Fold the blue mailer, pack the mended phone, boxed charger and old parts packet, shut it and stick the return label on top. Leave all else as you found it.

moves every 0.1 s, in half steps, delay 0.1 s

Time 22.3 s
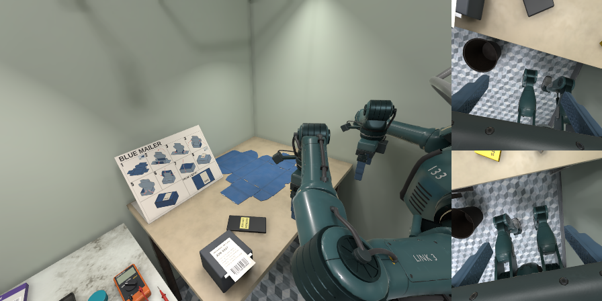C528 R613614401500600500568500573110e646593459 L549614361500600500568500573110e531571289

hold
R500496500 L500496500
R500488500e500488500 L500488500e500488500
R500478500e500476500 L500478500e500476500
R500468500e500466500 L500468500e500466500
R500458500e500460500 L500458500e500460500
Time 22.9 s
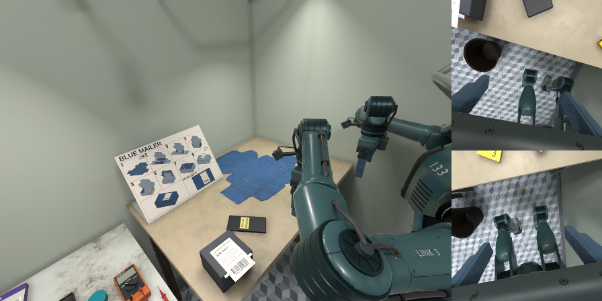C528 R613611401500600500568500573110e646590459 L549611361500600500568500573110e531569289

R500448500e497452499 L500448500e501456502
R500450500e497454499 L500450500e501456502
R500458500e500458500 L500458500e500458500
R500460500e500460500 L500460500e500458500
R500460500e500458500 L500460500e500458500
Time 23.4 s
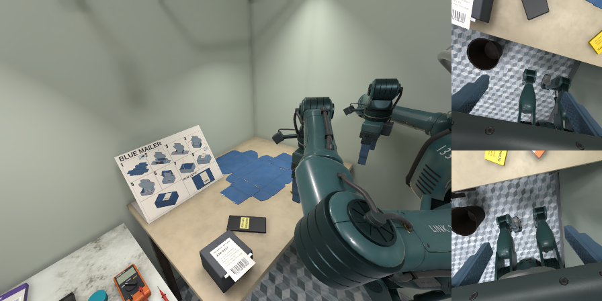C528 R613598401500600500568501573110e646578459 L549598361500600500568500573110e532557289

R500458500e500458500 L500458500e500458500
R500458500e500458500 L500458500e500458500
R500456500e500458500 L500456500e500458500
R500460500e500460500 L500460500e500460500
R500460500e500460500 L500460500e500460500
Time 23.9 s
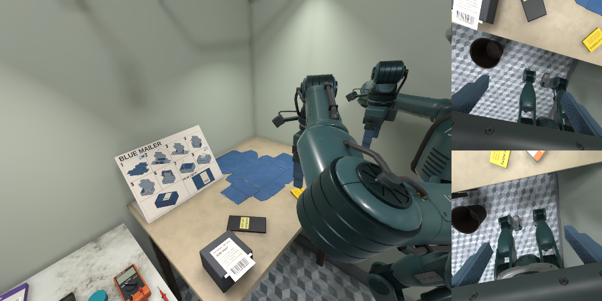C528 R613586401500600500568501573110e646567459 L549586361500600500568500573110e532546289

R500460500e500460500 L500460500e500460500
R500460500e500460500 L500460500e500460500
R500462500e500462500 L500464500e500460500
R500460500e500460500 L500460500e500460500
R500462500e500460500 L500460500e500460500
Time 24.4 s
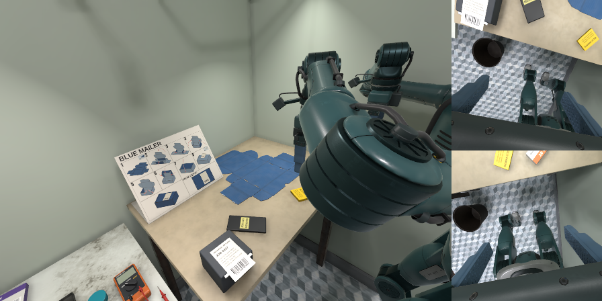C528 R613576401500600500568501573110e646556459 L549576361500600500568500573110e532535289

R500462500e500460500 L500462500e500460500
R500464500e501462502 L500464500e500462500
R500470500e503466501 L500470500e499464498
R500480500e503478501 L500480500e499474498
hold
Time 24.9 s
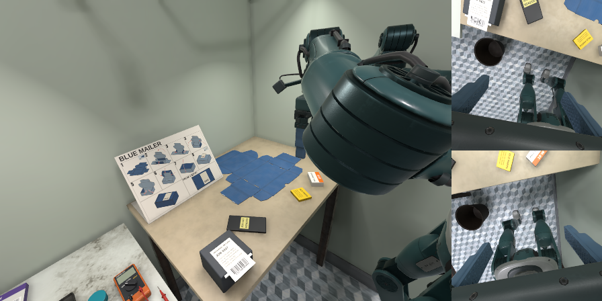C528 R613566401500600500568500573110e646545459 L549566361500600500568500573110e532524289

hold
hold
hold
hold
hold
B505503496
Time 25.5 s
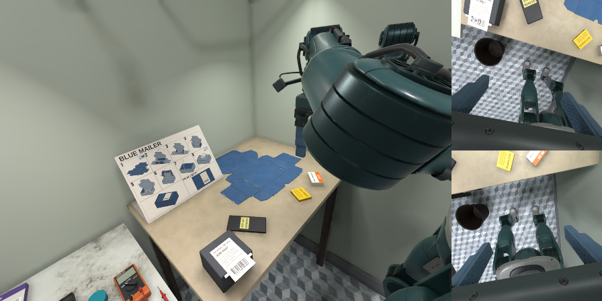C528 R613566401500600500568501573110e646544459 L549566361500600500568500573110e532523289

B512509488
B521516480
B529522473
B537527467
B542530463
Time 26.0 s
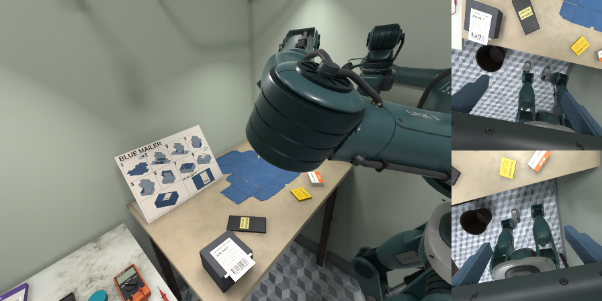C528 R605566404499600500573501569110e643544460 L538565369500600500573500568110e519523297

B544532460
B545532459
B545531459
B542530462
B537527466
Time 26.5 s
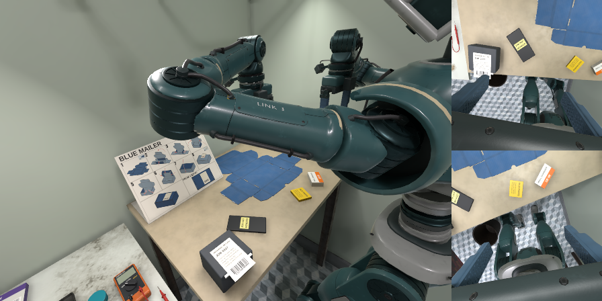C528 R586566416500600500582501557110e632544465 L515566391500600500582500557110e485523322

B532523471
B525518477
B516512485
B507505493
hold
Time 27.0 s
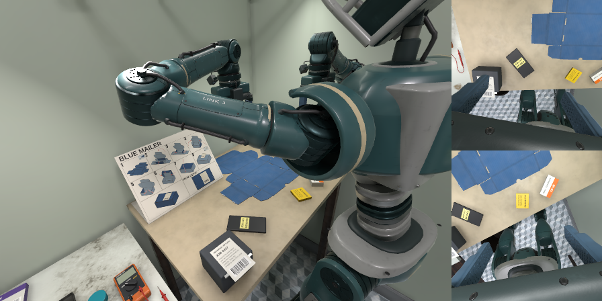C528 R575566424500600499587500549110e625544470 L502566406500600499587500549110e465523342

hold
hold
hold
hold
hold
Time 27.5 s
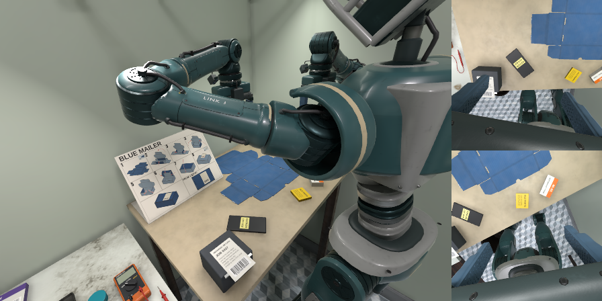C528 R576566424500600500587501549110e626544470 L503566405500600500587500549110e465523342

R456476477468510511460e495502498 L499514512503498501460
R410452457437520522460e487518500 L495528522503498501460
R397434461425524525460 L495536527503498501460
R403426474424526526460 L495536527503498501460
R410416488423526524460 L497534526505498502462
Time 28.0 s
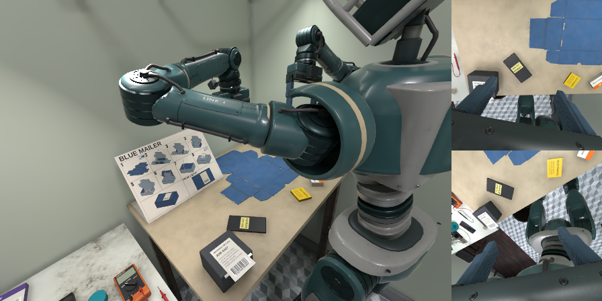C528 R559554417482589459590532530087e623548469 L502572410499600501586500550083e464524345

R414412506423526520468 L497532526505496502500
R417412527422528518500 L495534527
R425414547421530516500 L495534527503498501500
R433422568420528514500 L495532527505496502500
R439430585419528512500 L497532526
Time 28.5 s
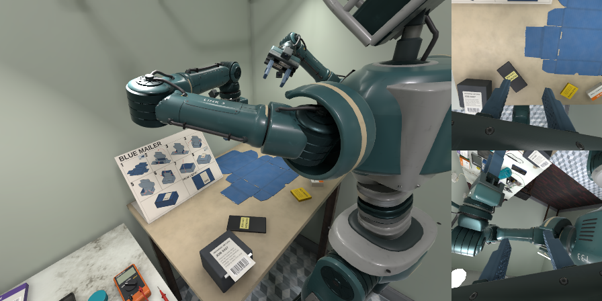C528 R537531424454537419583550475050e618560467 L501581417498600505585499553050e464527349

R445446602420528510500 L495534527504498500500
R451462619419528508500 L494534525505498502500
R460484628420526505500 L495534527505496502500
R468504631424524504500 L497534526
R474516635424524504500 L497534526503498501500e502508519
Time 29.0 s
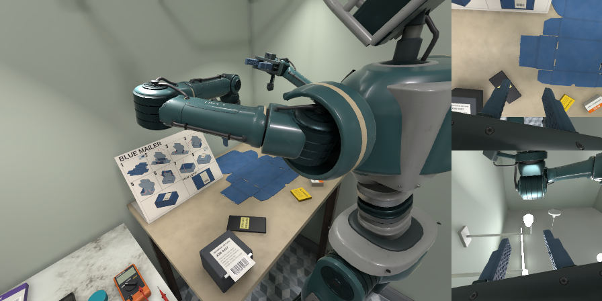C528 R525520455434474429568519429050e615575462 L500590424496600509583498555050e464531354

R478518637421524503500 L495532527505498502500e504504518
R481504636421526503500 L494532525505496502500
R486488636421528503500 L494534525
R493488637419528504500 L497534526503498501500
R500500638418526504500 L497532526505498502500
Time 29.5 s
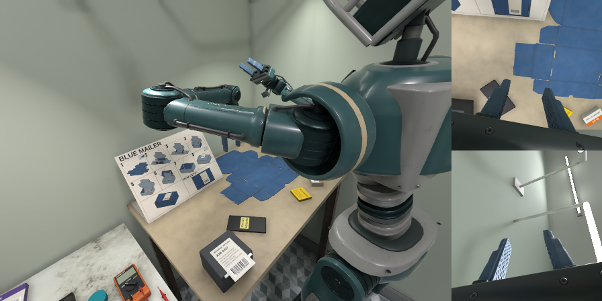C528 R521521492425437480551464422050e612586455 L499599431495599511582498557050e465533360

R508518636419524506500 L495532527505496502500
R515536635419522506500 L494534525
R520556628419522506500 L494534525503498501500
R527572620418522509500 L495534527505498502500
R529590606418522509500 L497532526505496502500
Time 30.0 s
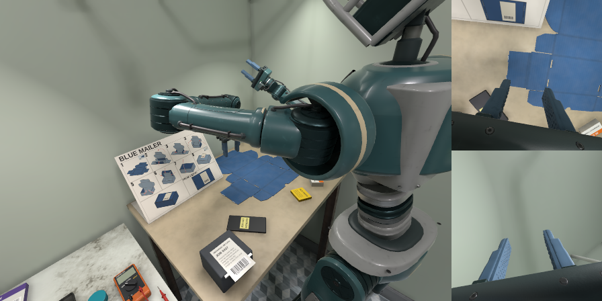C528 R525531527432441544542420458050e610590451 L498609438493599515581497559050e466538365

R531606592418520509500 L497532526505496502500
R535618576418520509500 L495534527
R536628560419520508500 L495534527503498501500e507514519
R534636542419522508500e481514476 L495534527505498502500e510510520
R531642523421520507500e474516475 L494534525505496502500
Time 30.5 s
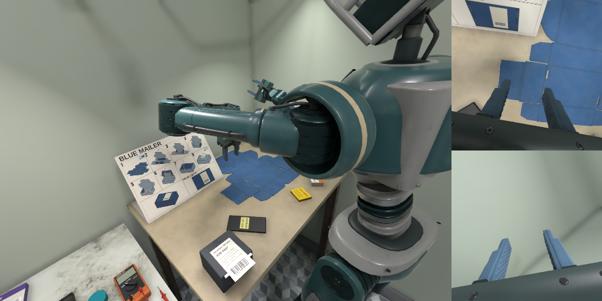C528 R533558547445481581547413511050e608593447 L497617445492598517579496561050e468542371

R530646503422518504500 L494532525
R530640488424518504500 L495532527503498501500
R528640471423520502500 L497534526505498502500
R525636455425518501500 L496534524505496502500
R525630437427518500500 L495532527505496502500
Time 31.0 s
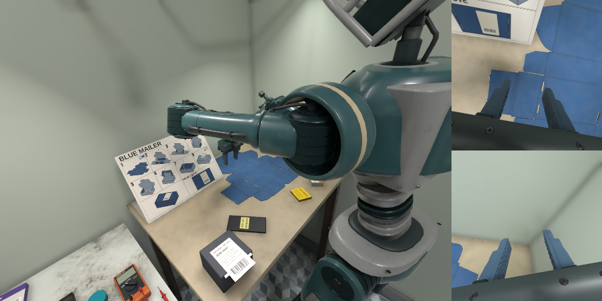C528 R541601546460546579559447561050e602597441 L495627452490597521578494563050e471547376

R526624425426518498500 L495532527
R526616412425520496500 L497534526504498500500
R526604403426520494500 L496534524505496502500
R528590397429520492500 L495532527
R531572403436518491500 L494530525503498501500
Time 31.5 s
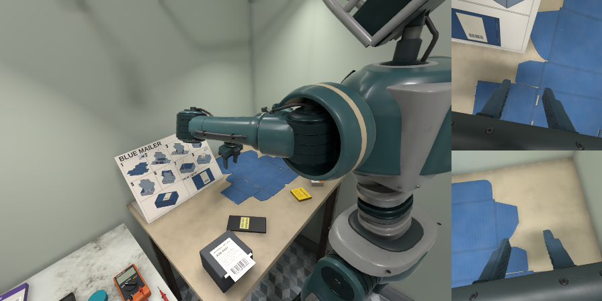C528 R547632522471588537571494570050e598598437 L494636460488596525576493565050e475553381

R519540439459512493500 L498518514
R507512479 L500506504
L500500500
hold
hold
hold
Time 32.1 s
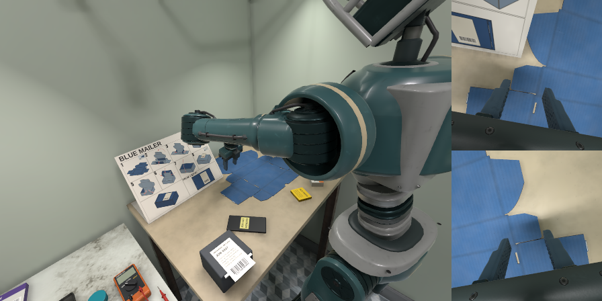C528 R550639512476596516576508565050e597597436 L494640462488596525575492565050e477556384

hold
R501500502
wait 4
Le497522490
Le497540484
Le498544483
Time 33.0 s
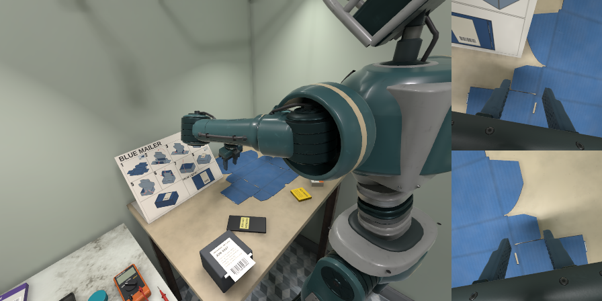C528 R550639512476596516575508565050e597597436 L494639462488596525575492565050e477558383

R500500500 Le500544482
Le504546485
Le505542487
Le505530493
hold
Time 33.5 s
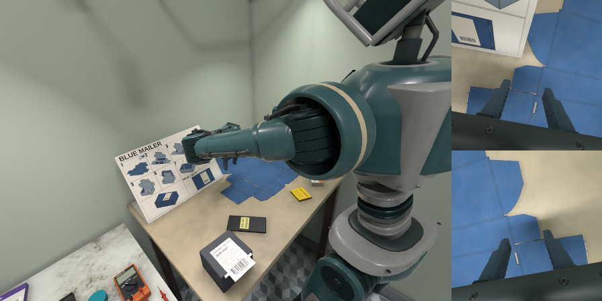C528 R550639512476596516575508565050e597597436 L494640462488596525575492565050e477570379

hold
hold
hold
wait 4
R497530504 L496532502
R495558507500498500500 L495564503
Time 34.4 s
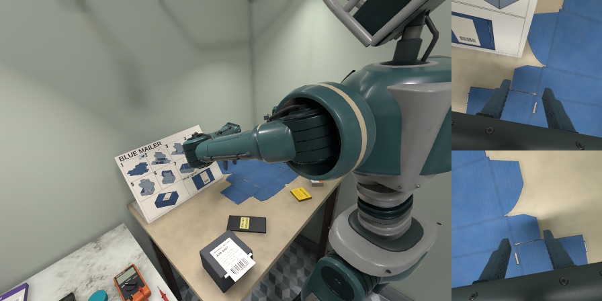C528 R550639512476596516575508565050e597597436 L494640462488596525575492565050e477571379

R495568507 L494578501500498500500
R495562507500498500500 L495572503
R496550502 L499558503
R495534498 L502538504
R491518491 L508518507
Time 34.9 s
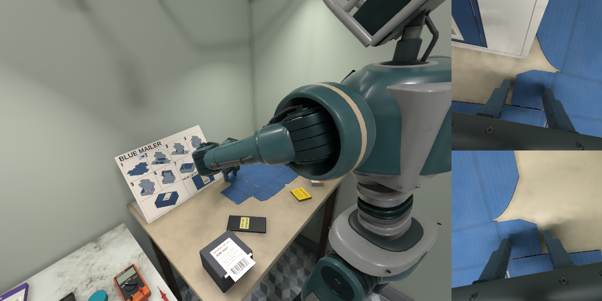C528 R549656514476596515575508566050e599595439 L493658463488596525575492566050e483580380

R488504488 L512506510
R489500492 L512502512
R495494498 L512498510
R495482498 L511486508
R493472495 L511472508
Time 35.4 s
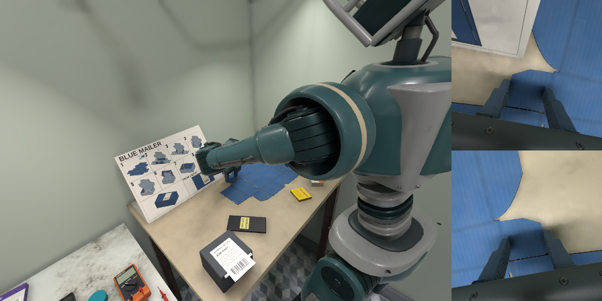C528 R548656512477596516575507566051e598596438 L494659464486596524575494566051e485581382

R488468490 L513464509
R487470486 L515466513
R483472484 L519468515
R485478487 L518474514
R504498505 L498494496e489492492
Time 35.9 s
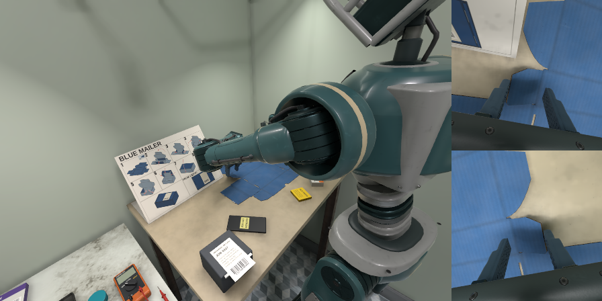C528 R546648511477596517575507566052e597596436 L496651466486596525575494566051e483578383

R524520522 L478518477e481500476
R524534522497500504500 L476534478503500496500e486510476
R511538508495500504500 L491538491505500496500
R496528495 L504528505
R488510488 L513510514502500499500
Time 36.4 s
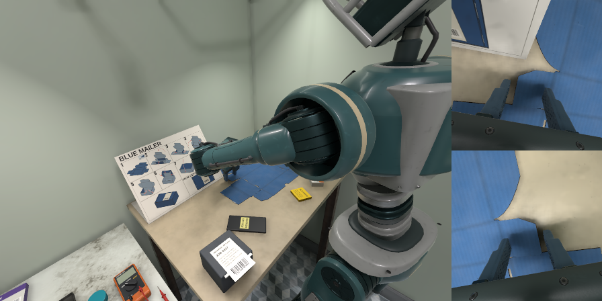C528 R549654513475596514575510566050e599596439 L493657463489596527575490566050e481579379

R481486485501500502500 L517484516502500499500
R483466484499500503500 L519466515
R475462476497500504500 L527460523503500496500
R468470471495500504479 L534466528504500494479
R461482466494498505500 L542476535505502493500
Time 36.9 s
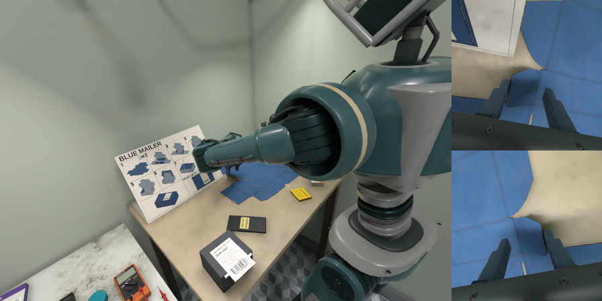C528 R544648509473595514575511565051e597596436 L497651467489596528574489566050e483578382

R461488466492500506500 L542488535507502492500
R461498466491500509500e494500492 L541500534510500488500
R464510466490500512500e504502498 L537510531512500488500
R467524469488500512500e507504501 L533522531512500488500
R474532475488500512500 L526532525510500488500
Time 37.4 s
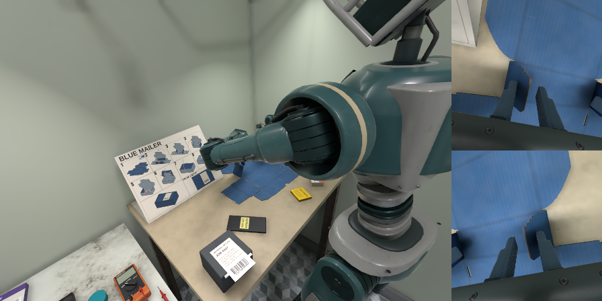C528 R534648500466594507573522564031e594597434 L508650476498594535573477564030e488579386

R484534486492500511500 L516536514509500491500
R492530493495500507500 L508530507506500495500
R498518496497500504500 L504518503503500496500
R500506500 L500508500
R500506500
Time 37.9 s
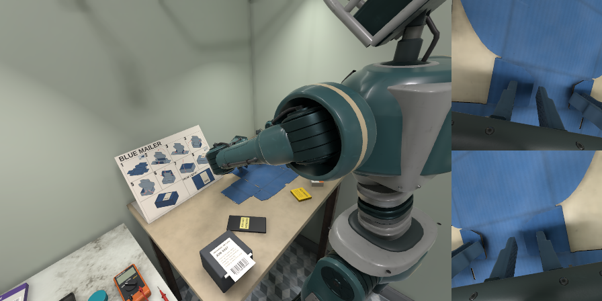C528 R531654498459591502571531563031e595597434 L511656479504591540572470563030e492584387

hold
R500500500 L500500500
R501470502501500497500 L500470500496500502500e489478505
R506436504504500494520 L500436496494500505520
R521422501507500492500e510512493 L504422480495500507500
R537434493507500492500e524526490 L508436461493500508500
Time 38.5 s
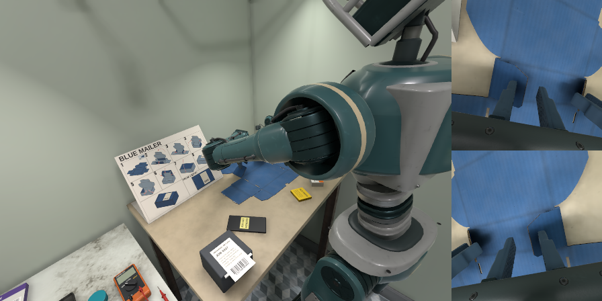C528 R532645498462592503572527564040e594597433 L511647478501593538572473564036e489580388

R565466482505500493500e535544476 L512466434493500508500
R587492473504500494500 L517492412495500507500
R599506470504500494500 L520506399494500505500
R601508469505500496500 L522508398494500505500
R601510469505500496500 L522510398494500505500e471502450
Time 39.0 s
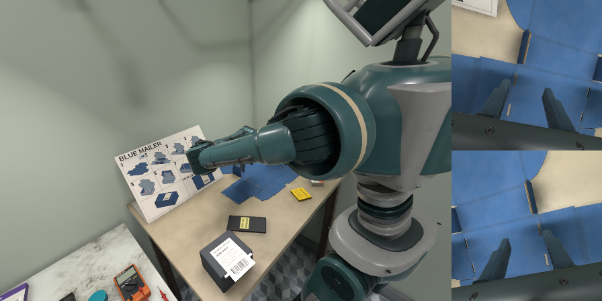C528 R552639492468594509574519565050e605609426 L515641457495594533574481565050e479577378

R598512468504500494500 L521514401494500505500e475502454
R589524468505500491500 L523526409494500505500e486512462
R577540467505500493500e566532457 L526542421492500506500e499522474
R561556466505500493500e573526458 L527556436493500508500e509530487
R547562468505500493500 L528562453495500507500e518534496
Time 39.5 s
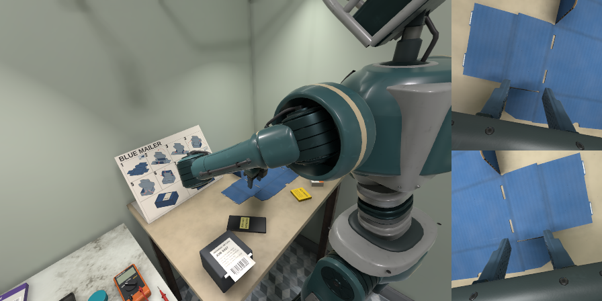C528 R576646483473595514574512566050e621620413 L521648433490595528575489566050e474580366

R527556478 L520556472e518530500
R509544487 L511544490498500501500e515520504
R495526489 L511524504498500501500
R488508488 L514508511
R491498491 L514504511
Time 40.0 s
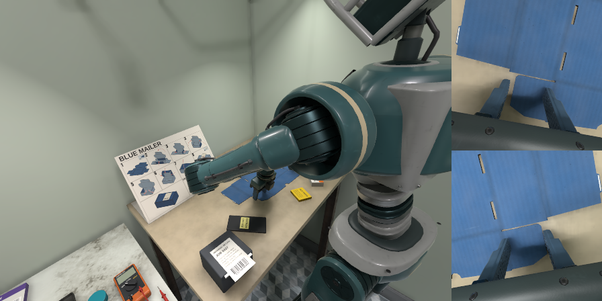C528 R579657477475596516575508566050e629623405 L525659428486596525575494566052e478586367

R496492497 L513498509
R496482497 L512486510
R493472495 L510472511
R487468491 L510464511
R485470487 L514466511
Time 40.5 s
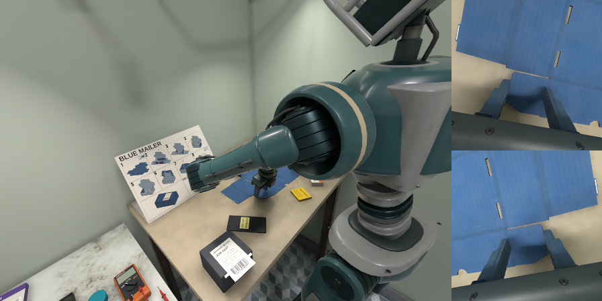C528 R579652477477596516575507566052e629623405 L527655429486596525575494566051e479586368

R482472486 L519470515
R485478487 L516474514
R505496506 L494494496
R529516528 L470516475
R527534523498500501500 L473534476503500496500
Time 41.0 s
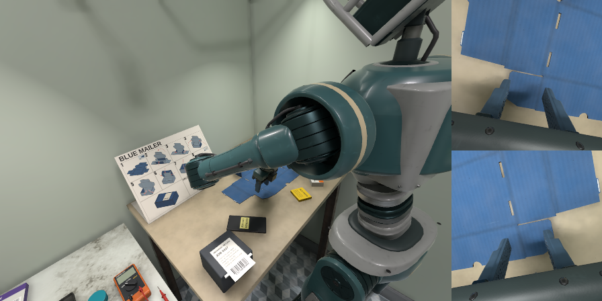C528 R578648477476596516575508566050e627622406 L527651430487596525575493566050e478584370

R508540507497500504500 L491538491505500496500e495508480
R496530495497500504500 L506528504
R488510488 L513510514
R483484484 L517486516501500497500
R481466483498500501500 L519466515
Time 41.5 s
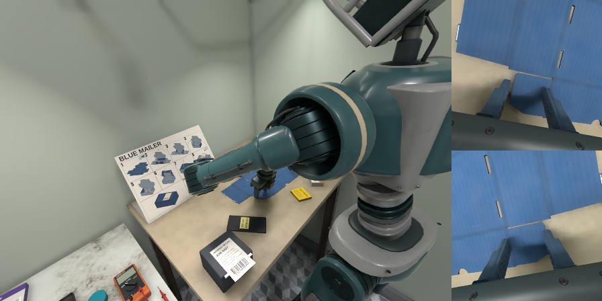C528 R579654477474596514575511566050e629623406 L527657429489596527575490566050e478586366

R477462480497500504500 L521460521504500498500
R473468477497500504480e492498502 L527468524503500496480
R469476473495500504500e494498501 L532478529503500496500
R465484470494500505500e497498499 L535486532506500495500
R462496467493500508500e503500496 L536498534509500491500
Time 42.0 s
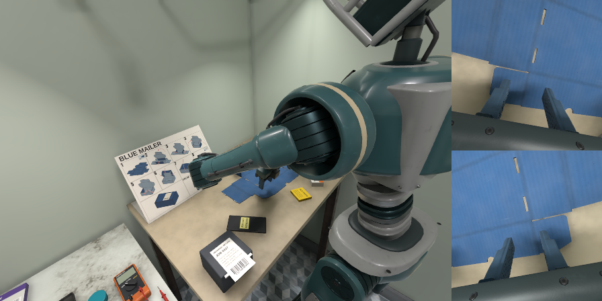C528 R572646471471595511574515565035e626622405 L534649436492595530574486566050e480585372

R465510468490500512500e503502492 L535510532510500488500
R468524471488500512500e508504489 L532522529512500488500
R473532476488500512500e515504495 L525530524512500488500
R483536484492500511500e515504495 L516534514508500489500
R494530492495500507500 L510530506505500493500
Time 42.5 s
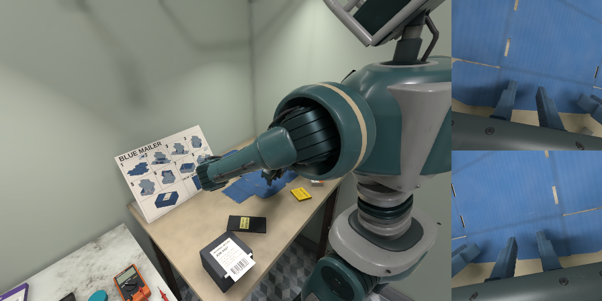C528 R563651463462592502572528563030e627623404 L542654443502592539572472564030e485589374

R498518496 L504518503
hold
hold
hold
R524478522509500491520 L483476484491500509520
R548462543516498483500 L465456468483500519500e481466511
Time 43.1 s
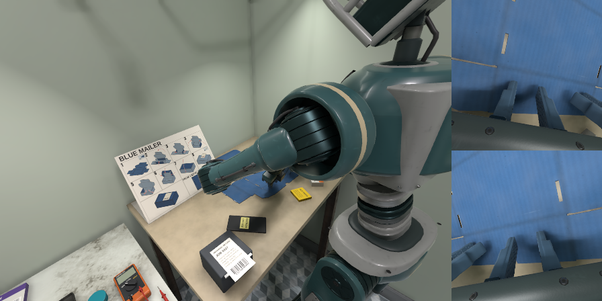C528 R563654463460591501571531563030e629623403 L543657443504592540571469563030e486592373

R561470557516498483500 L450464456485500519500e471464494
R566490559511500486500 L441488447488500512500e463474469
R562506554508500489500 L440506445491500509500e466484458
R551518546507500492500 L449518454493500508500e475490461
R531534527 L472534474
